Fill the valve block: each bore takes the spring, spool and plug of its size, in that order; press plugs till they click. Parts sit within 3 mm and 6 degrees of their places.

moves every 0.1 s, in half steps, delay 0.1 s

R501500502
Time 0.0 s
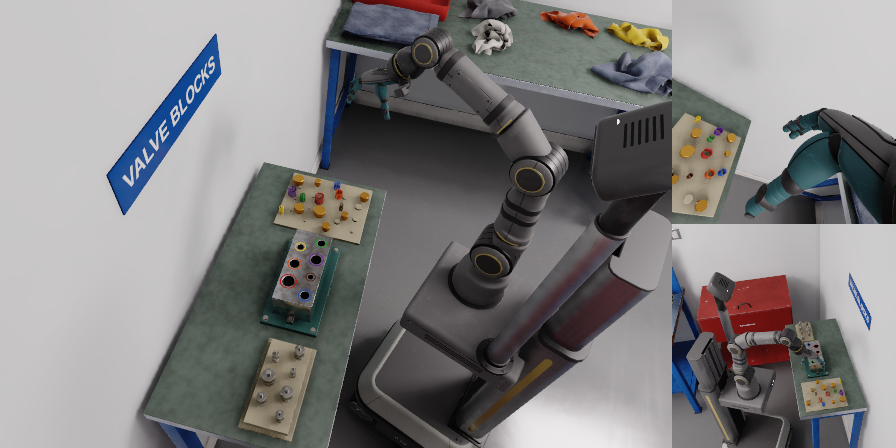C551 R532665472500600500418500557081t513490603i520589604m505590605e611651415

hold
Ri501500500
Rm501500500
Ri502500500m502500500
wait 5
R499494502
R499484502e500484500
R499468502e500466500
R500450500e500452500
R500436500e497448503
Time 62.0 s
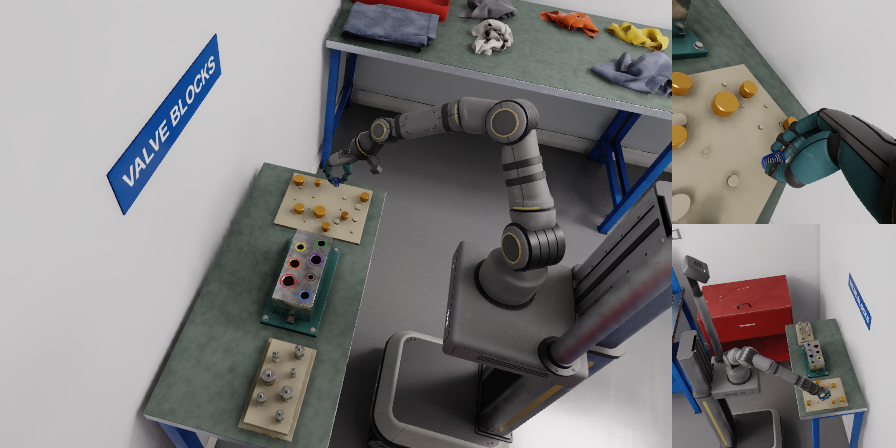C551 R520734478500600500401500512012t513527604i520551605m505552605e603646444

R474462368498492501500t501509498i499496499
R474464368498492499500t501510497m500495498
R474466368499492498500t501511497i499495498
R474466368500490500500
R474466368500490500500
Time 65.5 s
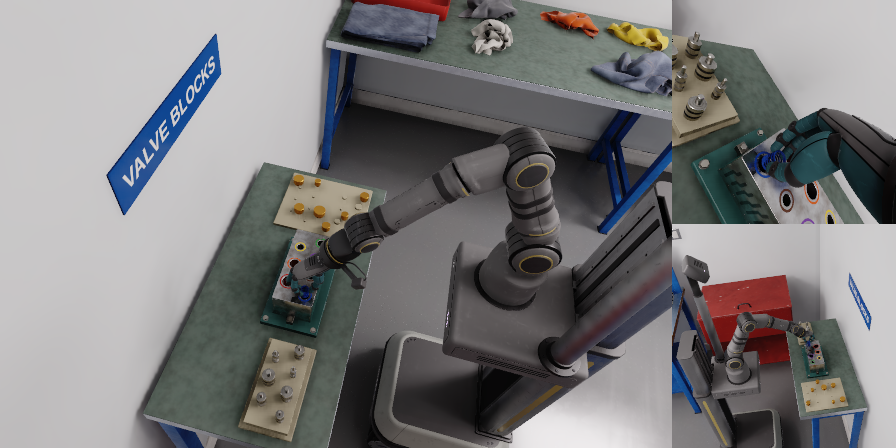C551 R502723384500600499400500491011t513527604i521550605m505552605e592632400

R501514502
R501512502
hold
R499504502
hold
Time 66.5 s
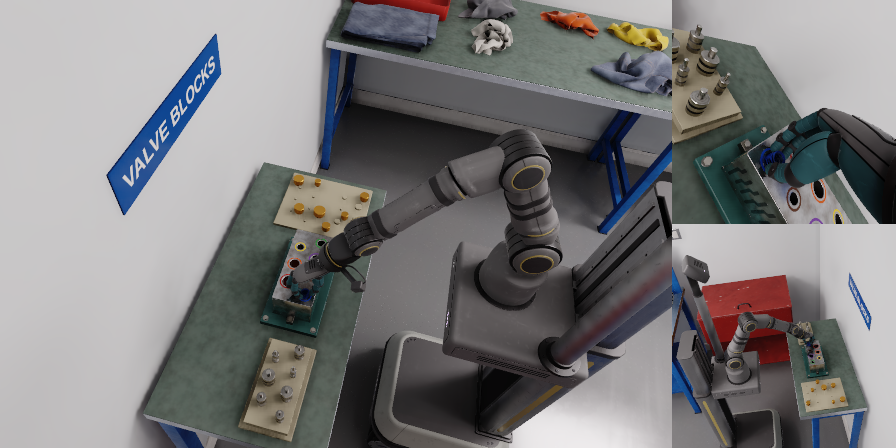C551 R502726384500600499400500491014t512526605i521551605m505553605e590633400

Rt500498500i500503500m500503500
hold
Rt500498500i500502500
Ri500502500
hold
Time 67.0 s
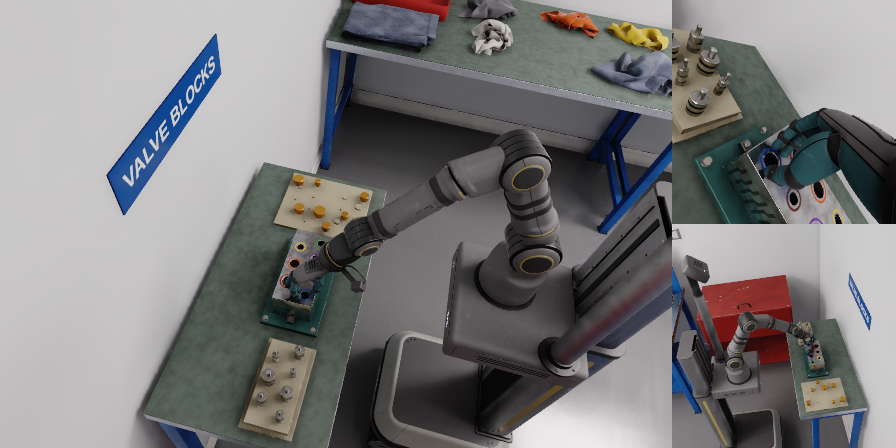C551 R502726384500600500400500491020t512523605i521555605m505556605e590633400

hold
Ri499501500
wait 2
R497482497
R494466487t501498500i500501500m500502500
R486458462
R476462434
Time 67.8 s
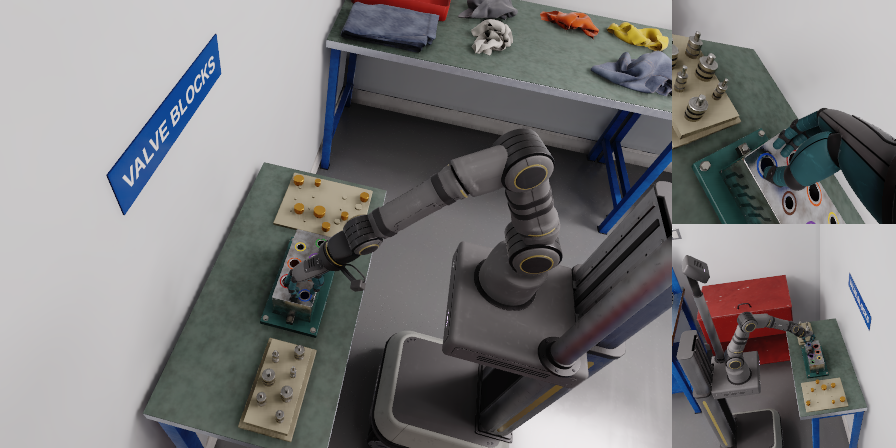C551 R501722382500600500400500492023t513522605i520557605m505557605e591632400

R466470408
R461478395502498499500
R459486389
R458492387
R458498387
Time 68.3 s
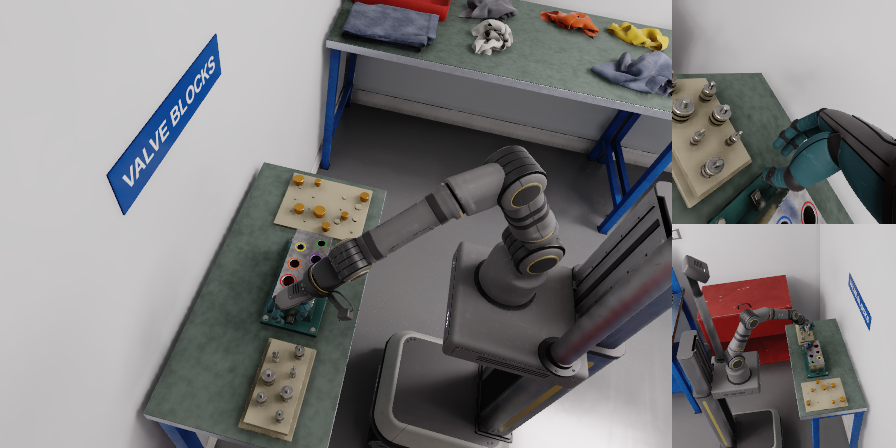C551 R493717361500600500400500491025t513521605i520557605m505558605e586635392

R458500385e451550451
R457504387
R458512391498498501500
R466532408
R475550430
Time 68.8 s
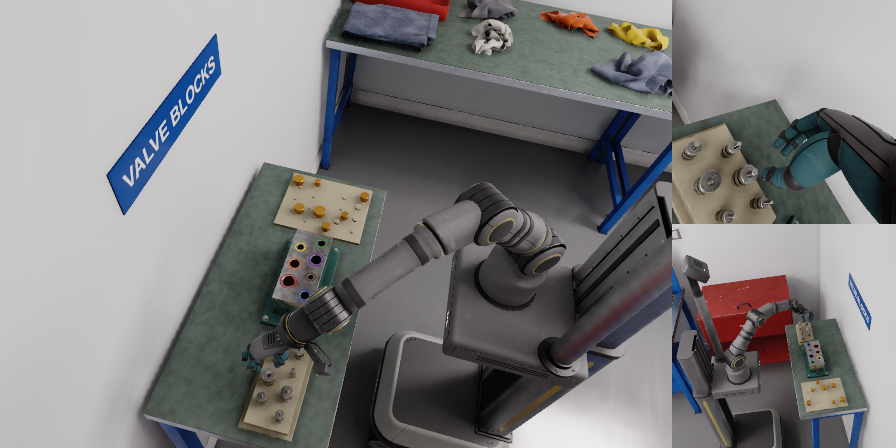C551 R484718336501600500401501490025t513521605i520557605m505558605e576647381

R485558461
R494552485
R499532498
R501514502
hold
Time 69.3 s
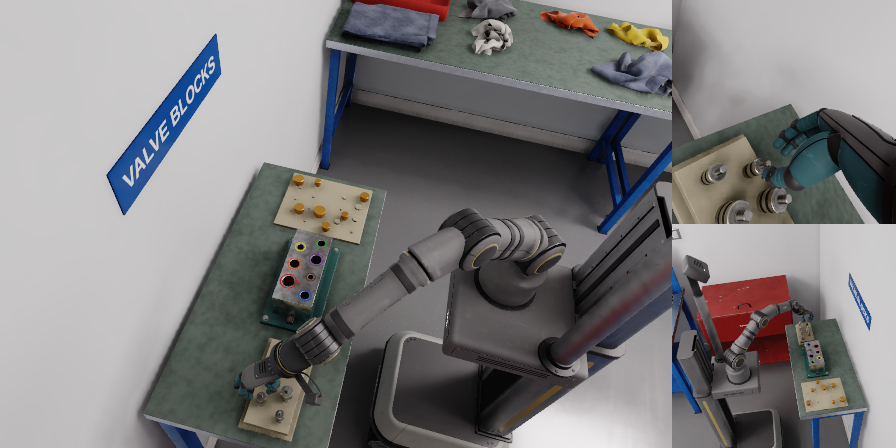C551 R482729329501600500401501490025t513521605i520557605m505558605e571656374

hold
hold
R502512501
R505524503
R505536503
R502538501t500504500i500497500m500497500
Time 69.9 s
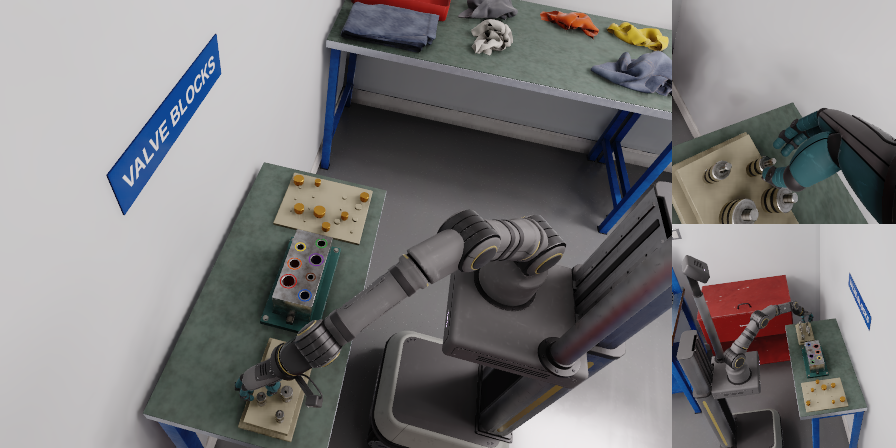C551 R482732329500600500401500490025t513521605i520557605m505558605e570657374

R501530502t500506500i500495500m500495500
Rm500495500
R501506502t500505500i500495500m500495500
R501502502t500501500i500495500m500495500
R501502502i500498500m500499500
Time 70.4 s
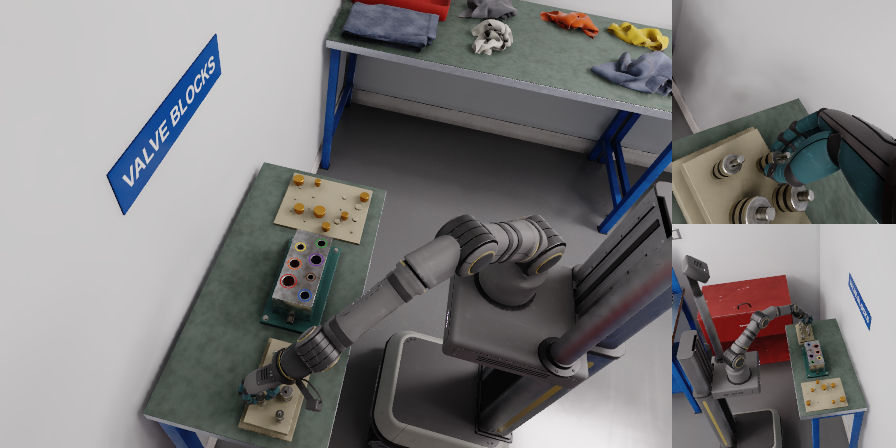C551 R482736329500600500401500490015t513525605i520552606m505553606e570659373

R499504502t500507498i500498499m500498499
Rt501513496i499497498m500496497
R499500502t501516495i499495498m500494497
R501496502
R501490502
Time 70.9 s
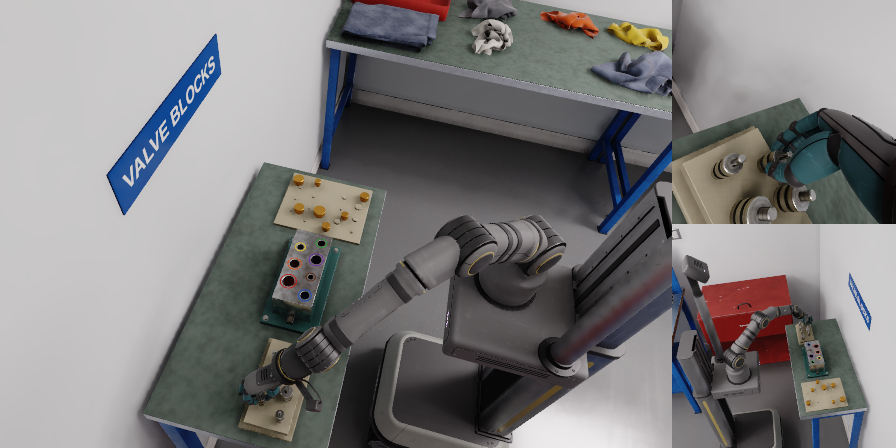C551 R482737329500600500401500490012t513527604i520551605m505552605e570659373

R501470502i499494498
R501446504t501513496m500493497
R504418515
R510400530
R521404561
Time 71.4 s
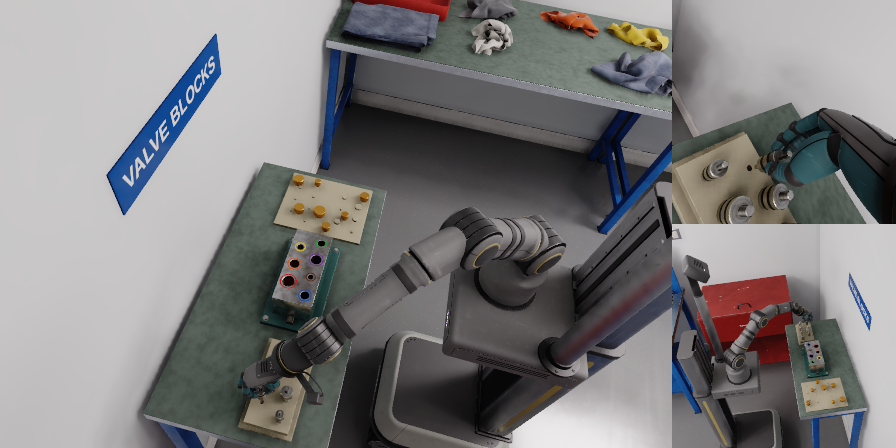C551 R482727331500600500401500490012t513527604i520551605m505552605e571656374

R533418590
R541438611
R544450621500498500500
R545460627
R545464627
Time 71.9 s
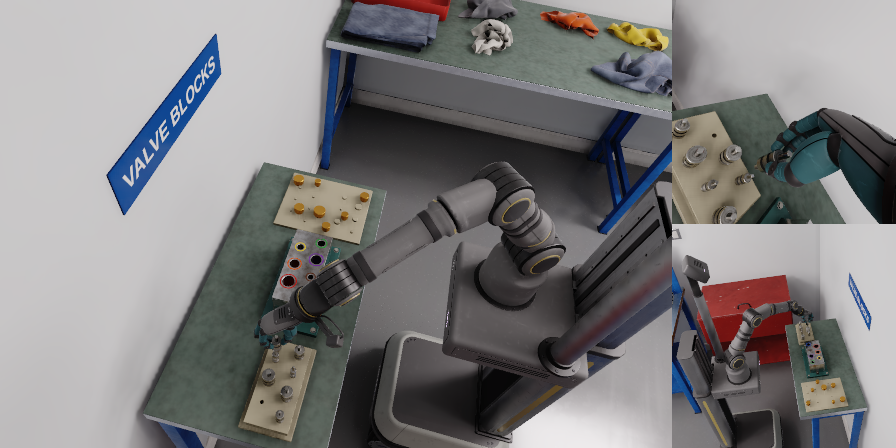C551 R490712351500600500401500489012t513527604i520551605m505552605e581640387

R546474630
R546484628
R541506617
R533526599
R522544564
